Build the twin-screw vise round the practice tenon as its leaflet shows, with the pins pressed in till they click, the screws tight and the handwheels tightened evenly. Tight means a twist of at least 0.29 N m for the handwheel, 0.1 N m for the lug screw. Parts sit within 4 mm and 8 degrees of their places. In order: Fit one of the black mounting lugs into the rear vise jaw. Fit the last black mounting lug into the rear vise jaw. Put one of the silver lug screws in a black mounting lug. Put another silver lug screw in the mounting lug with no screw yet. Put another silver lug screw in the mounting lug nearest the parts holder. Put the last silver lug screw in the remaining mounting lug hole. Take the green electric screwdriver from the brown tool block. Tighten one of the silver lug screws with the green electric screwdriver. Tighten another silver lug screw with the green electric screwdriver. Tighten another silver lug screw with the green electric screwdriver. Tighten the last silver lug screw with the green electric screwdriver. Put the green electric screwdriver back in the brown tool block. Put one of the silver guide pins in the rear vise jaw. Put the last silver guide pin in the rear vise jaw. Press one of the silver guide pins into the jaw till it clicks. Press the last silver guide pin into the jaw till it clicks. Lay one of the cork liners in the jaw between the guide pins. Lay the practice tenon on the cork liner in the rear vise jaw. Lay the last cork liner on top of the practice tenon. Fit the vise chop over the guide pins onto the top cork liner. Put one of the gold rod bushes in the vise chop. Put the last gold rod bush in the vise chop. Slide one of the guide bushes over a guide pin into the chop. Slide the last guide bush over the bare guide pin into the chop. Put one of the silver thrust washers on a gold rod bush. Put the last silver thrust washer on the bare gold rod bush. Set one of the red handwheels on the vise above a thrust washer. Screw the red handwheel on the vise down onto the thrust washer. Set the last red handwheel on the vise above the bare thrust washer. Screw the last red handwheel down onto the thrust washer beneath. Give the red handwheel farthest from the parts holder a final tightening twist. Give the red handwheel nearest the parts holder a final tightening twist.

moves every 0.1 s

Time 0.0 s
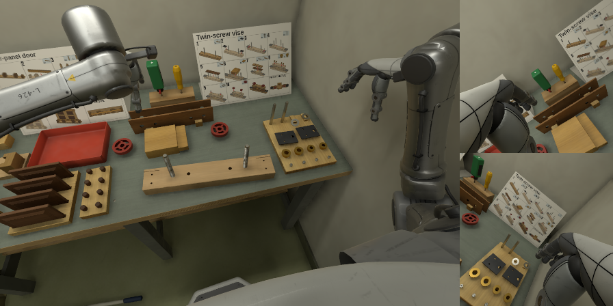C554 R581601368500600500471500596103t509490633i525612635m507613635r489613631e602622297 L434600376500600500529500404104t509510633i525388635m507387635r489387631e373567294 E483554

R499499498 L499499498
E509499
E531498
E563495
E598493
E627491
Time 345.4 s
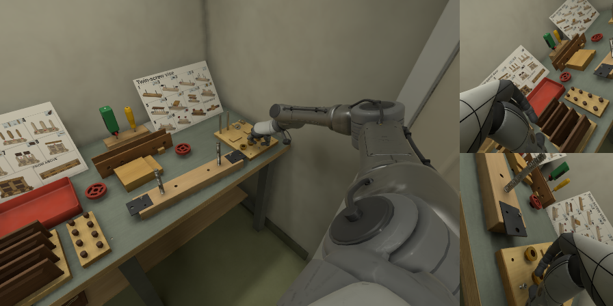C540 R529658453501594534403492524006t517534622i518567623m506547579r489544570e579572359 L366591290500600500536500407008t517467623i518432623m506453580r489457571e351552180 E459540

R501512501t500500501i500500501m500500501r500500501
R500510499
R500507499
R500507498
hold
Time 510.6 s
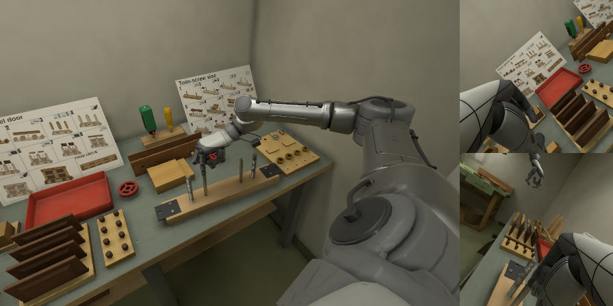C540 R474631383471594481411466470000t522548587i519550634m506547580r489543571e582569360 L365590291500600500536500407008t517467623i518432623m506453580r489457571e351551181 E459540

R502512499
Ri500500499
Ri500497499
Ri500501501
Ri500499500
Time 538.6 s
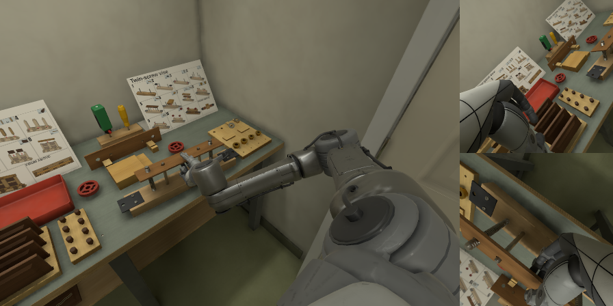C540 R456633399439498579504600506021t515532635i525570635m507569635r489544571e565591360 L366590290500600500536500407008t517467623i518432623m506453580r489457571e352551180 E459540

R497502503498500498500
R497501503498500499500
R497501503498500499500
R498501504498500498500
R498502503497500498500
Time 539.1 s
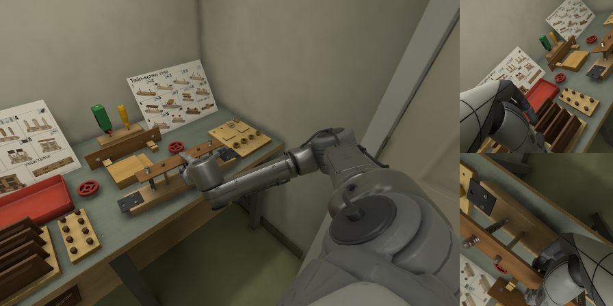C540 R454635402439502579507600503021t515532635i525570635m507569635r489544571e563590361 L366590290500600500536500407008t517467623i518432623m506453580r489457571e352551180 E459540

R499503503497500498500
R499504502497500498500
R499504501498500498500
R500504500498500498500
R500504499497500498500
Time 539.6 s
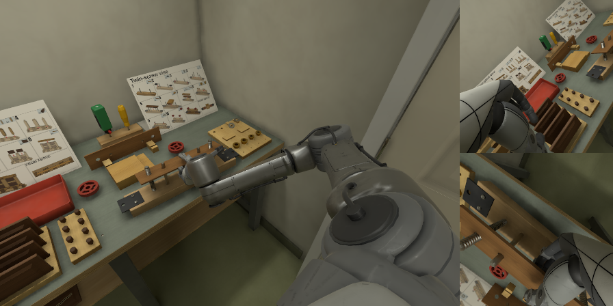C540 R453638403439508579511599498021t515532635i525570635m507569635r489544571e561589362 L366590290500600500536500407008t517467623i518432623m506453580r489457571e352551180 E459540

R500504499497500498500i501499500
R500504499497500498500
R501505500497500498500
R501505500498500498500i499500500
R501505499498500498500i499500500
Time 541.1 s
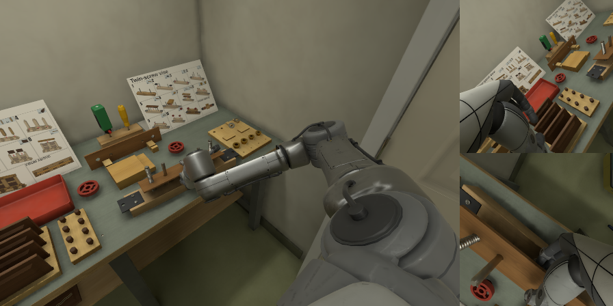C540 R453646403441525577521597484020t515532635i525569636m507569635r489544571e558587363 L366590290500600500536500407008t517467623i518432623m506453580r489457571e352551180 E459540

R502505498498500498500
R503503497
R504502495
R504502495
R504502495
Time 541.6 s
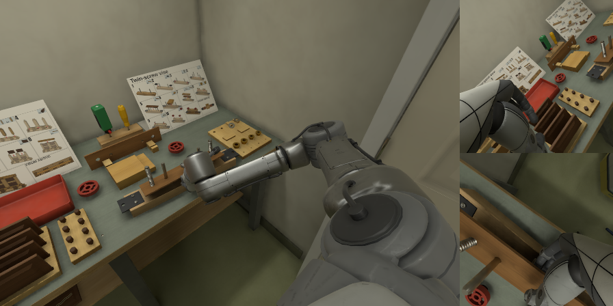C540 R454649401442528576522596482020t515532635i525569636m507569635r489544571e558587363 L366590290500600500536500407008t517467623i518432623m506453580r489457571e352551180 E459540

R504501495
R504501495
R504502494
R504502494
R504502495
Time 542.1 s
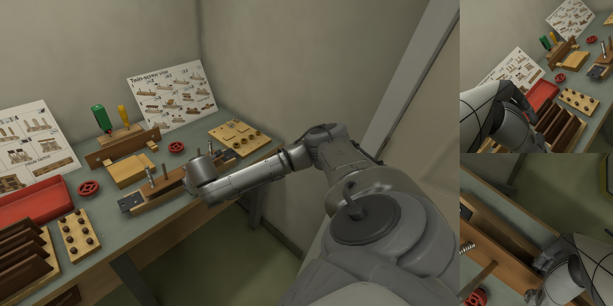C540 R456650399442528576522596482020t515532635i525569636m506568635r489544571e559588363 L366590290500600500536500407008t517467623i518432623m506453580r489457571e352551180 E459540

R503501497
hold
Rm501501500
R500499499
hold
R504498495
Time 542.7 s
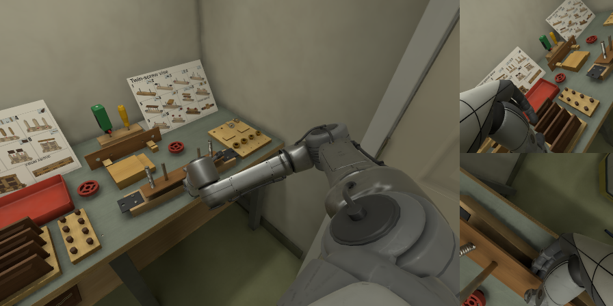C540 R457650398442528576522596482020t515532635i525569636m507569635r489544571e560589362 L366590290500600500536500407008t517467623i518432623m506453580r489457571e352551180 E459540

R508497489
R512494485
R513491484m499500500
R512483485
R510473486
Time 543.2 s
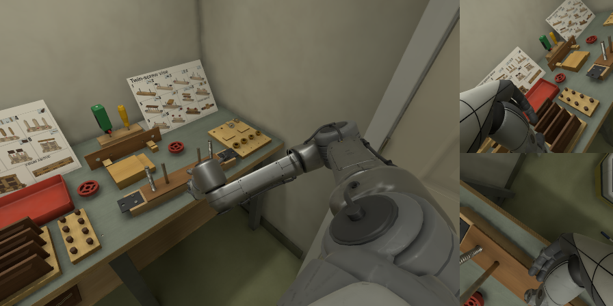C540 R462645391442528576522596482021t515532635i525569636m507569635r489544571e565586362 L366590290500600500536500407008t517467623i518432623m506453580r489457571e352551180 E459540

R509464488
R508460489
R508456495499502501500
R508453502498505501500
R512454510495509502500
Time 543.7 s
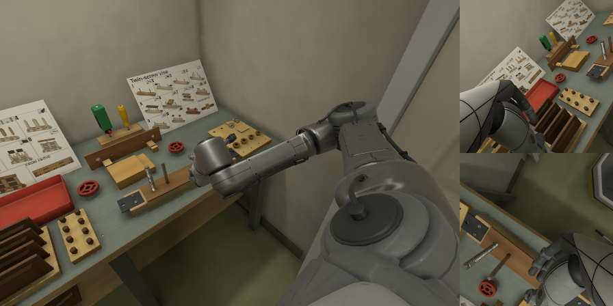C540 R466627388443528577521596481021t515532635i525569636m506569635r489544571e570574364 L366590290500600500536500407008t517467623i518432623m506453580r489457571e352551180 E459540

R516458517493514504500
R519460521491517505500
R520461520491518505500
R519461516491517506500
R518463511491517507500
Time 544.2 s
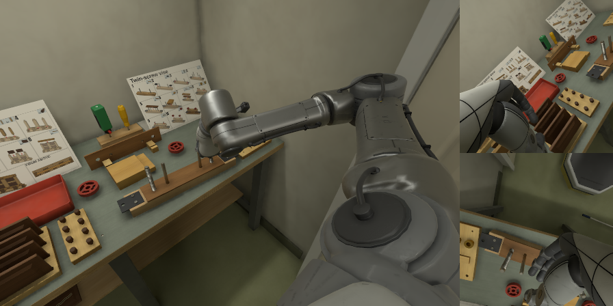C540 R477605398465537586503592461020t515532635i525569636m506569635r489544571e575557363 L366590290500600500536500407008t517467623i518432623m506453580r489457571e352551180 E459540

R517464507491517507500
R516463504491516507500
R515464500490516508500
R514466497490516509500
R513468494491516509500
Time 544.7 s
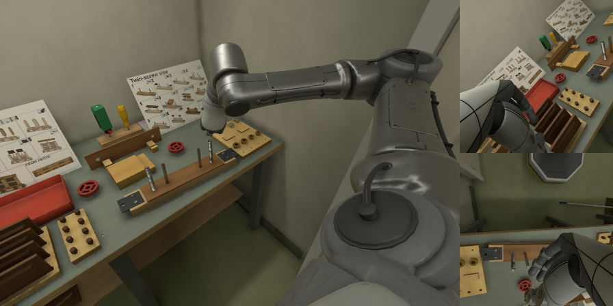C540 R485588399484548586477583449020t515532635i525569636m506569635r489544571e581545360 L366590290500600500536500407008t517467623i518432623m506453580r489457571e352551180 E459540

R512469492491516509500
R510470490491516509500
R509471489490515509500
R508473487490515509500
R507475486490515509500
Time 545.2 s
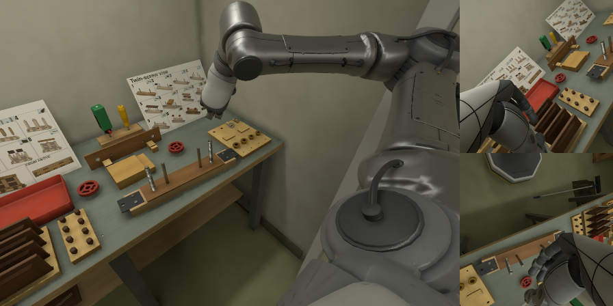C540 R490576394497560580453570446020t515532635i525569636m506569635r489544571e585536356 L366590290500600500536500407008t517467623i518432623m506453580r489457571e352551180 E459540

R505478485491516508500
R504480485491516508500
R503482485490516508500
R502484485490516509500
R500487485491516509500
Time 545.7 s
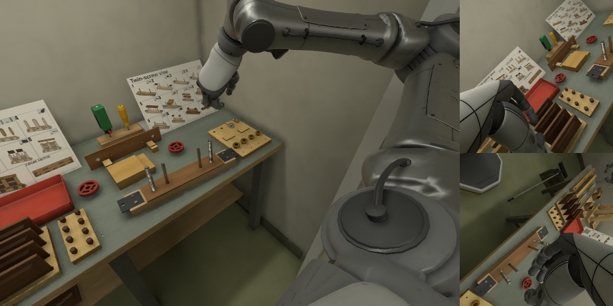C540 R492566386509574567427551454020t515532635i525569636m506569635r489544571e588531353 L366590290500600500536500407008t517467623i518432623m506453580r489457571e352551180 E459540

R498490486491516508500
R497492487491516507500
R495493488491516507500
R494496489491516507500
R492498490491517507500
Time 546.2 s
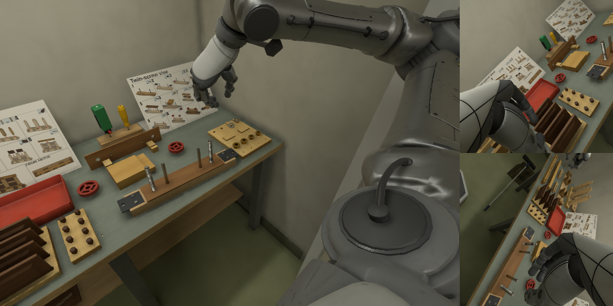C540 R490563379516585551411534471020t515532635i525569636m506569635r489544571e587530353 L366590290500600500536500407008t517467623i518432623m506453580r489457571e352551180 E459540

R491501491492517507500
R490503492492517507500
R488506493492517507500
R485508494492517507500
R483511495492517507500
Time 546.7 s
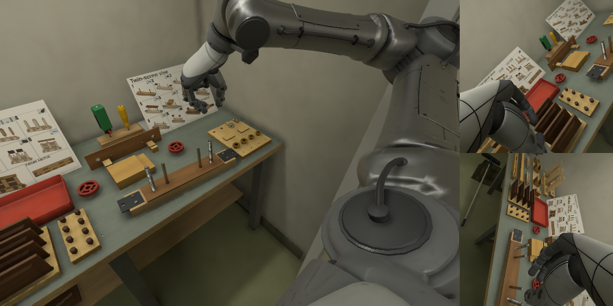C540 R483567375518593532402521496020t515532635i525569636m506569635r489544571e584532356 L366590290500600500536500407008t517467623i518432623m506453580r489457571e352551180 E459540

R482512496492517507500
R480515496493517507500
R478518496493517507500
R475521495493517508500
R474522495493517508500e484517511
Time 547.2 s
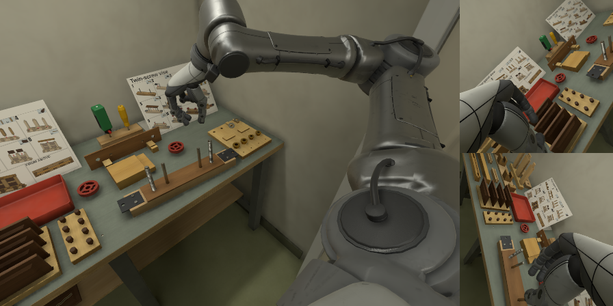C540 R471576373514598513404510525020t515532635i525569636m506569635r489544571e577540362 L366590290500600500536500407008t517467623i518432623m506453580r489457571e352551180 E459540

R474523493494515508500e483521511
R475523493494514508500e484522510
R478521493495512508500e484523508
R481519493496510507500
R485515494497507506500
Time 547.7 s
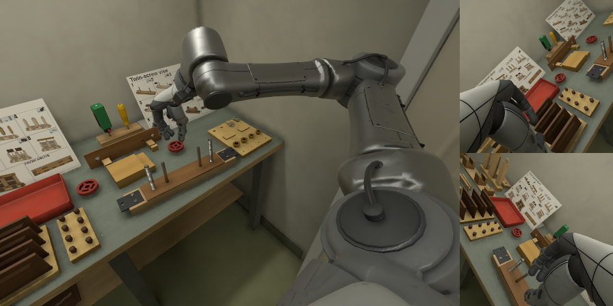C540 R459586369503600502411502545020t515532635i525569636m506569635r489544571e569549366 L366589290500600500536500407008t517467623i518432623m506453580r489457571e352550180 E459540

R488510496497506504500
R493506497
hold
R501500498500500501500
hold
